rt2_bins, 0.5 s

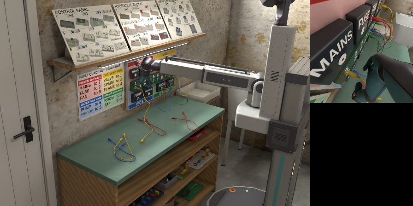R 848 131 236, 41 28 -87, -7 -94 -34, 19, tips 17 21 105, 17 75 105, 7 35 83, -9 31 78, -18 32 70. Base. Camera -425 2015 1027, 48 -79 -37, -85 -53 2

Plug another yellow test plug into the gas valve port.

0 81 146 121 120 115 183 200 128 128 128 128 128 128 127 129 130 128 128 128 129 128 129 128 128 128
